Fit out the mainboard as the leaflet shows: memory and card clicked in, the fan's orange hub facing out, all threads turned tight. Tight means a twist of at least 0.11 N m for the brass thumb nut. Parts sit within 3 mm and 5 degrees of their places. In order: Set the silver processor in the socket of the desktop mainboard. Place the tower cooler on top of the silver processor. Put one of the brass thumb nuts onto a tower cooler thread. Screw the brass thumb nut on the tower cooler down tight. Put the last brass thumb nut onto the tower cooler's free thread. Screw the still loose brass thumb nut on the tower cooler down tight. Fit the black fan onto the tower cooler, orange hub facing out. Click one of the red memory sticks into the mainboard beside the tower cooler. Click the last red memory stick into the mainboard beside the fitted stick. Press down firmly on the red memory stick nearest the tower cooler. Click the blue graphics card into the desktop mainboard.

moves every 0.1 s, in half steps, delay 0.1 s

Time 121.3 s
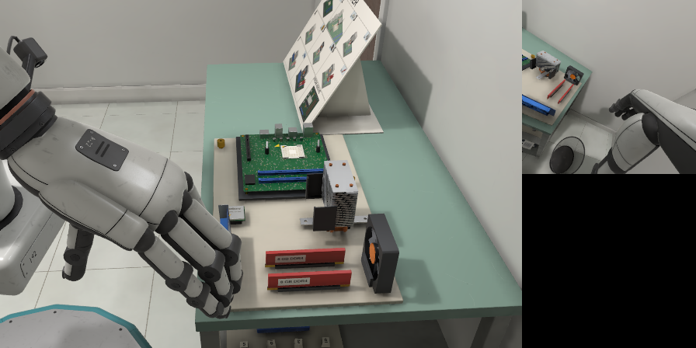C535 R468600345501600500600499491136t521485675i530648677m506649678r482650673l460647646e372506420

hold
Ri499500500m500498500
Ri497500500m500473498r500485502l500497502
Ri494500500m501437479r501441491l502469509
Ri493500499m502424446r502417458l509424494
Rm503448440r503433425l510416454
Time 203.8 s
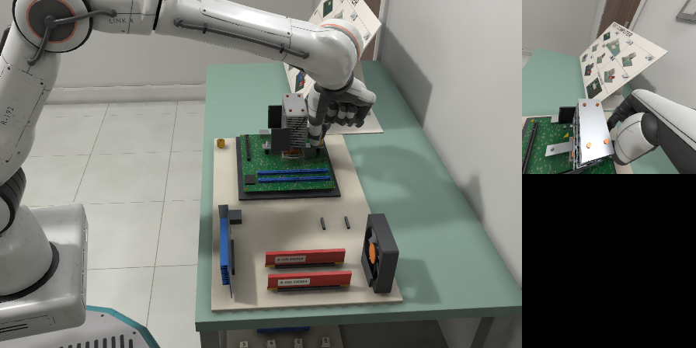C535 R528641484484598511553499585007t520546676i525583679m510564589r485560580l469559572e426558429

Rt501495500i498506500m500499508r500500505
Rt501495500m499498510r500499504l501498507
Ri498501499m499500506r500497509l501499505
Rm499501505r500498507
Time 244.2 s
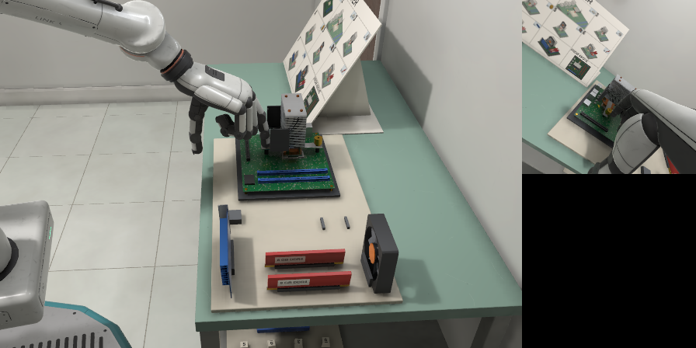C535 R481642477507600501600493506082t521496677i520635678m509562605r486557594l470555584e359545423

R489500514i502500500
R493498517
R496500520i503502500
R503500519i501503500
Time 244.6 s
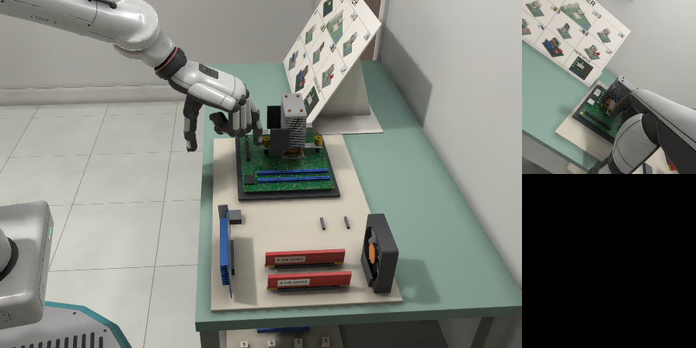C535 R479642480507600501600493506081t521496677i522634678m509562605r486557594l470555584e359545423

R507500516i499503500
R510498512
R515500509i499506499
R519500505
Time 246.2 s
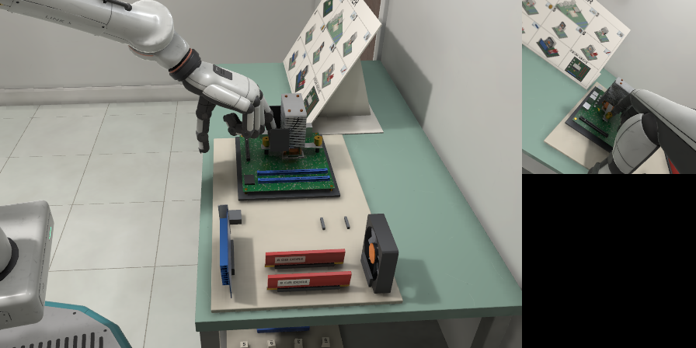C535 R485642477507600501600493507085t521496677i521641677m509562605r486557594l470555584e362545424

R480500496
R479498502i501493501
R480498509i502495501
R483500513i502497501
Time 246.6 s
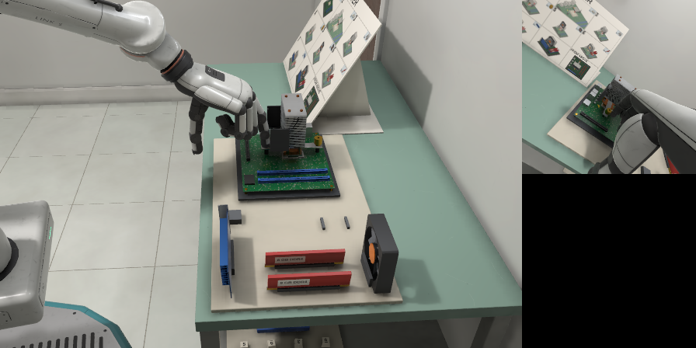C535 R481642477507600501600493506081t521496677i520634678m509562605r486557594l470555584e359545423

R489498514i502499501
R493498517i503500501
R496498520i502502500
R501500516i500503499
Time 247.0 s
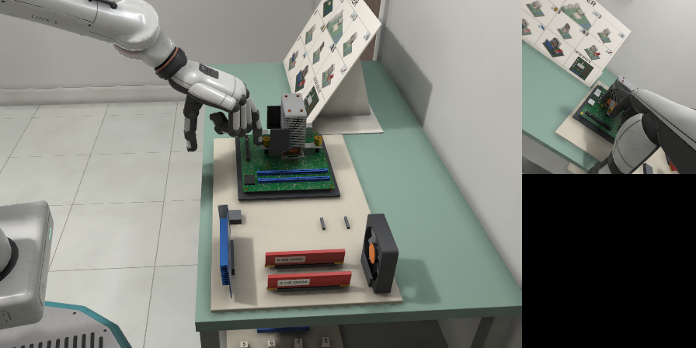C535 R479642480507600501600493506081t521496677i522634679m509562605r486557594l470555584e359545423

R506500513i499503499
R510500512
Ri500505499
Ri500507499
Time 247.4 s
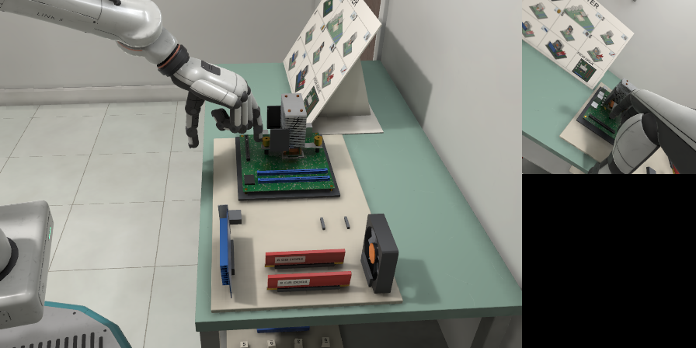C535 R480642483507600501600493506080t521496677i521632679m509562605r486557594l470555584e361545424

Ri500508499
R502498498i499508499
hold
Ri499507498
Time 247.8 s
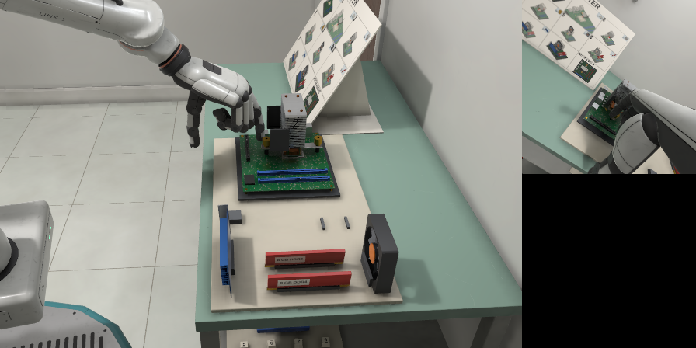C535 R480642484507600501600493507082t521496677i522636679m509562605r486557594l470555584e361545424

R508498499
R516498501i498506498
R521498498i498506498
R519498493
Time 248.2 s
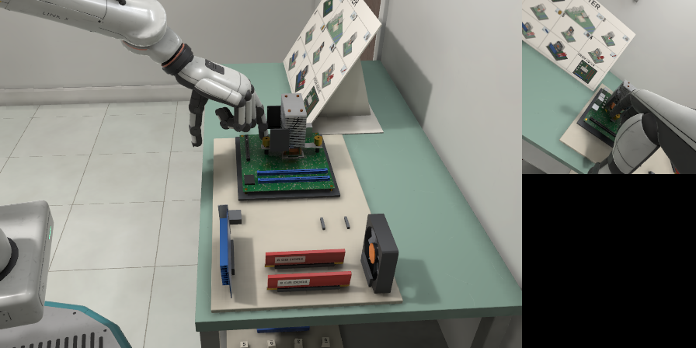C535 R482642484507600501600493507083t521496677i522638678m509562605r486557594l470555584e363545426

R518498489i498503499
R513498484
R509500483i500497501
R505498485i501495501
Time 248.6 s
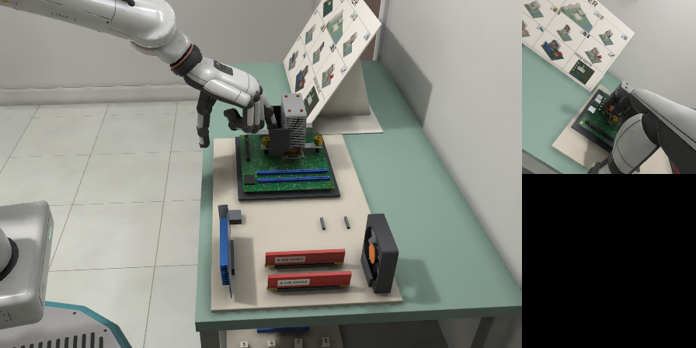C535 R486642482507600501600493507085t521496677i520642677m509562605r486557594l470555584e365545426

R501498482i501495501
R495498481i501495501
R491500484
R486500485i500495501
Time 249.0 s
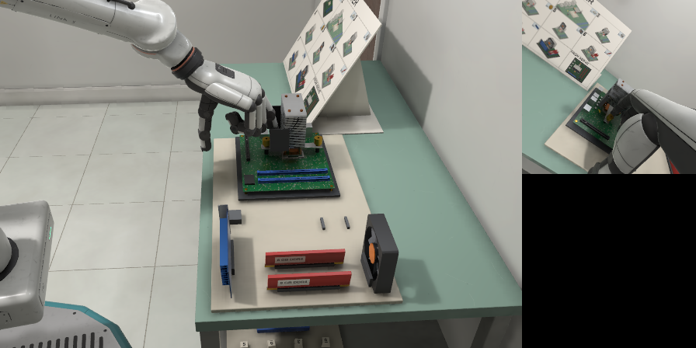C535 R486642479507600501600493507084t521496677i522640677m509562605r486557594l470555584e363545425

R484498489
R479498492i500493502
R478500498
R479500504i501492502
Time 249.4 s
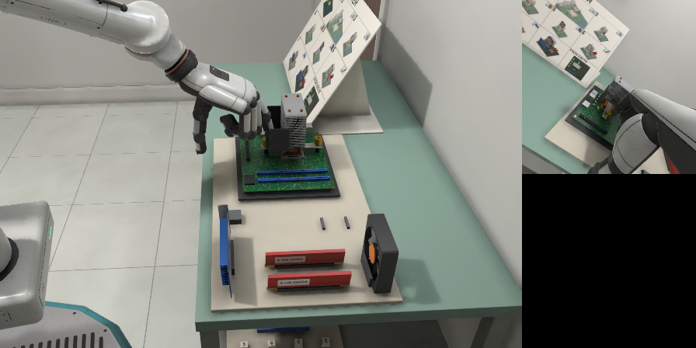C535 R483642476507600501600493506084t521496677i520639678m509562605r486557594l470555584e360545423

R482500509
R486498512
R489498514i501501500
R491498517i502502500
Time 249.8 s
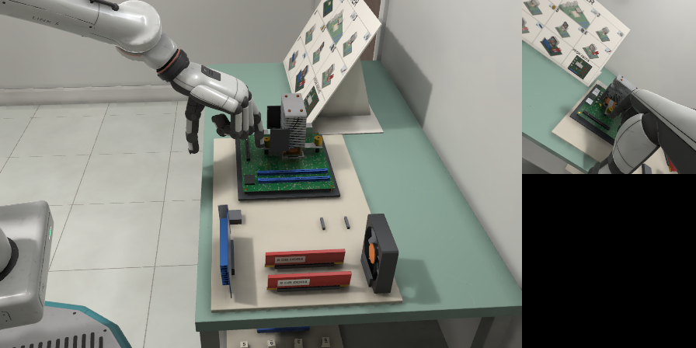C535 R480642478507600501600493506080t521496677i520632679m509562605r486557594l470555584e359545423

R496498520i502503500
R503498517i500503499
R508500514
R510500512i500504499
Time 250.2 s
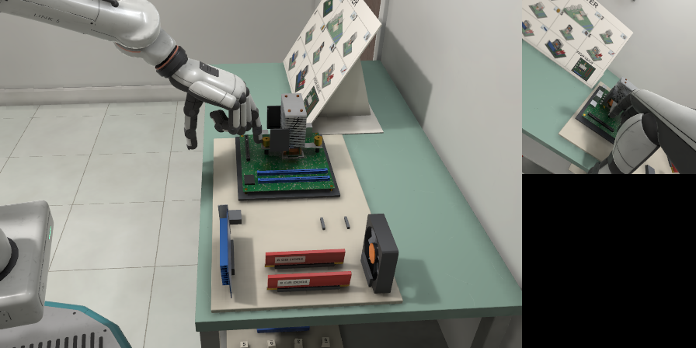C535 R479642482507600501600493506081t521496677i521633679m509562605r486557594l470555584e360545424

R514500511i500506499
R519500505i501508499
R520500500i500509498
R519500493i499508498
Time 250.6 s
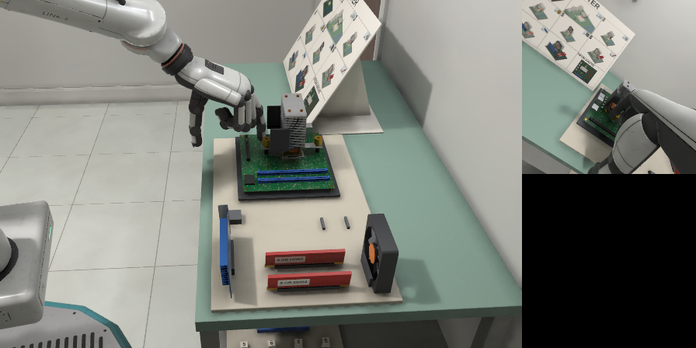C535 R482642484507600501600493507081t521496677i523634679m509562605r486557594l470555584e363545426

R518498491i498507498
R515498486
R509498483i499500500
R505498483i500497501
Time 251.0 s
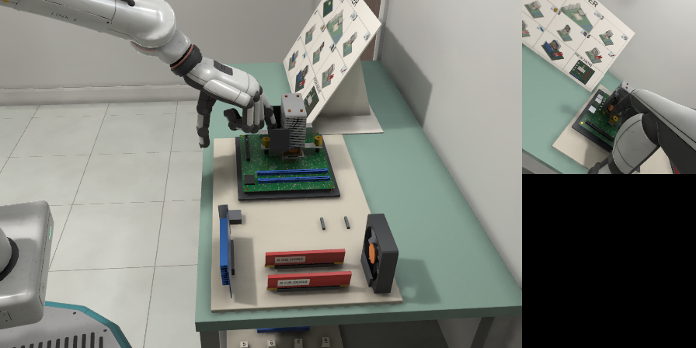C535 R486642482507600501600493507085t521496677i521642677m509562605r486557594l470555584e365545426

R499498482i500496501
R495500481i500496501
R491500482i500496501
R488498486i500495501
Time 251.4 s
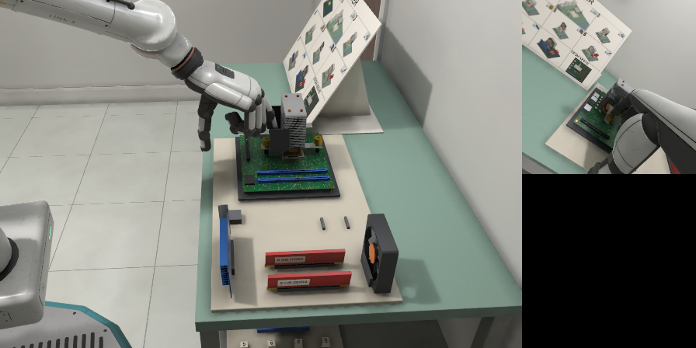C535 R486642479507600501600493507085t521496677i521641677m509562605r486557594l470555584e363545425

R483498491
R481500495i501494501
R480500498
R479498502
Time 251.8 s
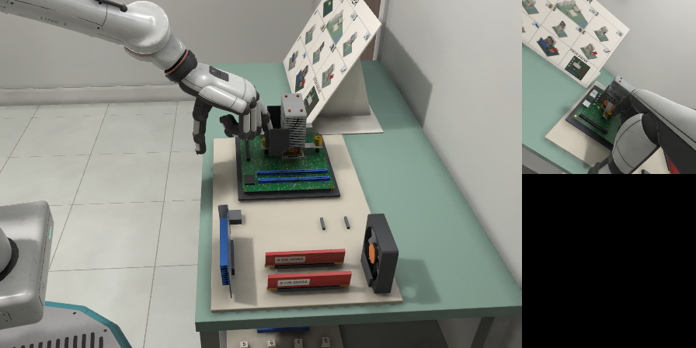C535 R483642477507600501600493506084t521496677i520639677m509562605r486557594l470555584e360545423

R480498509i502495501
R483500513
R489498514i502499501
R493498517i503500501
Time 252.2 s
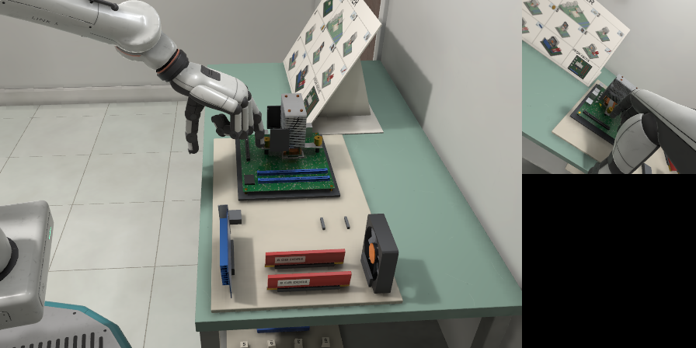C535 R479642478507600501600493506081t521496677i520633678m509562605r486557594l470555584e358545423

R499498518i501502500
R503500517i499503499
R506500513
R510500512i499505499
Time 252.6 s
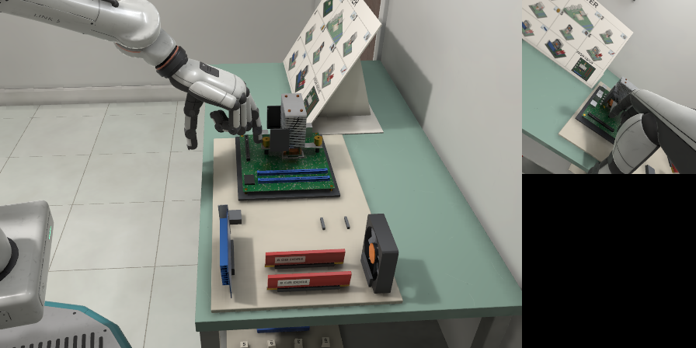C535 R479642482507600501600493506081t521496677i521633679m509562605r486557594l470555584e360545424

R515500509i500506499
R519500505i500508499
R520500500i500509498
R519500493i499509498
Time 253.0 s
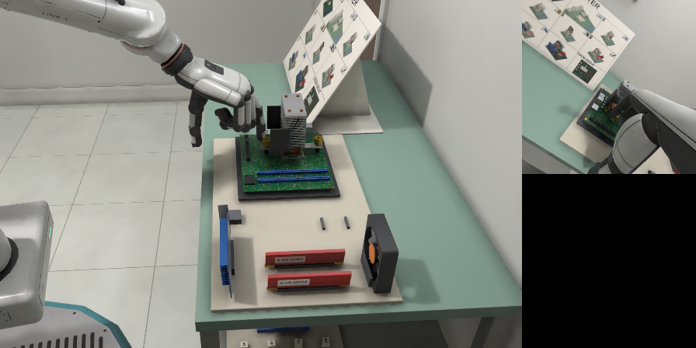C535 R482642484507600501600493507081t521496677i522634679m509562605r486557594l470555584e363545426

R518498489
R515498486
R509498483i499500500
R505498483i500496501
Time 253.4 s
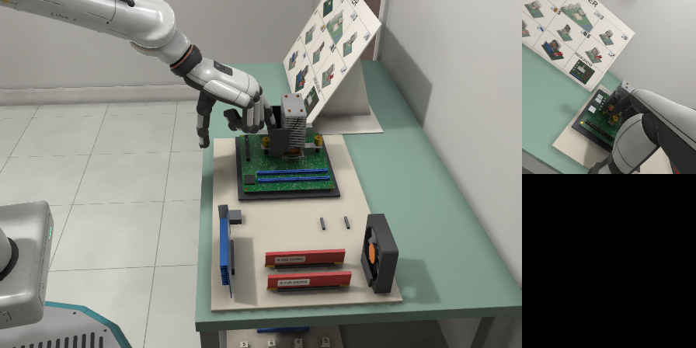C535 R486642482507600501600493507085t521496677i521642677m509562605r486557594l470555584e365545426

R501498482
R497500481i500495501
R491500484
R488498486i500496501
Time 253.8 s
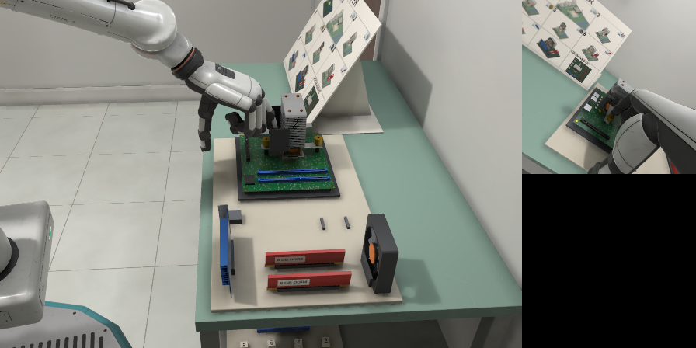C535 R486642479507600501600493507084t521496677i521640678m509562605r486557594l470555584e363545425

R492498490i500494501
hold
R496500499i500494501
Ri500494501
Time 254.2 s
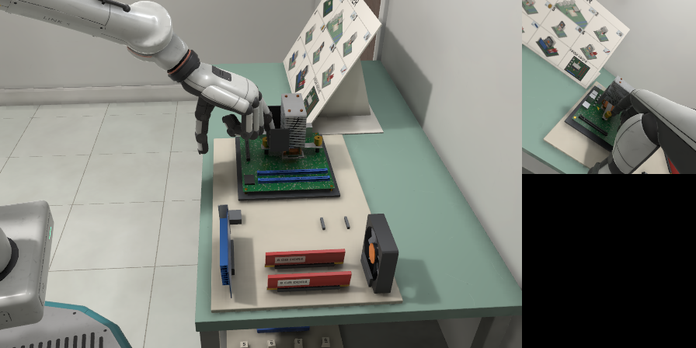C535 R485642477507600501600493507083t521496677i521638678m509562605r486557594l470555584e362545425

Ri501494501
R496500499
R489500496
R483500491
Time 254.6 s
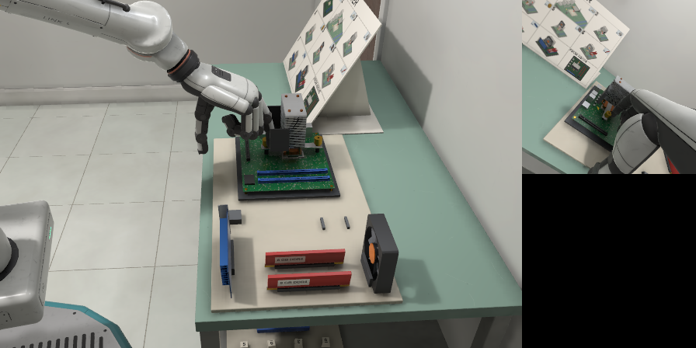C535 R485642477507600501600493506083t521496677i520637678m509562605r486557594l470555584e361545424

R488496488
R496494487i502497501
Ri500502500
Ri499504500
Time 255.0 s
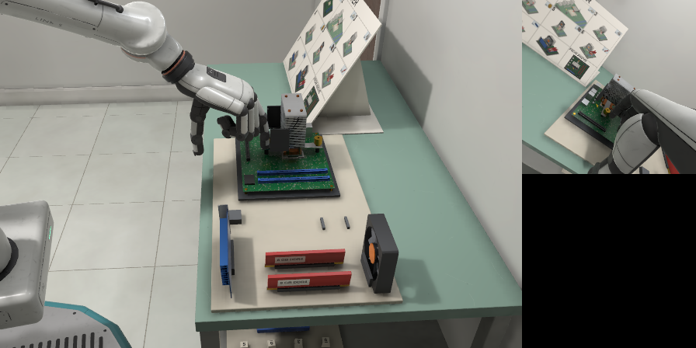C535 R483642475507600501600493507081t521496677i522633679m509562605r486557594l470555584e359545423

Ri499504499
hold
hold
hold
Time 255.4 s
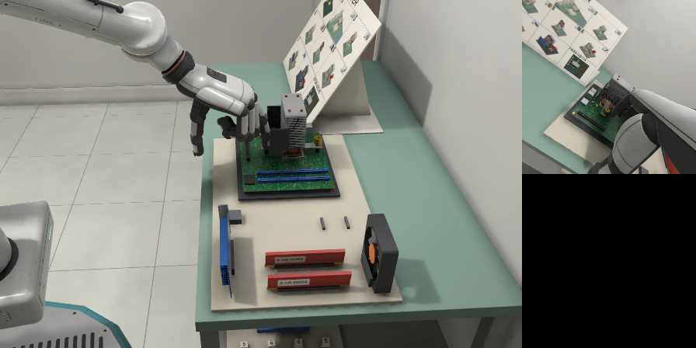C535 R483642475507600501600493507083t521496677i521637678m509562605r486557594l470555584e359545423

R499500504
R498502510500500498500
R492502511
R484500509
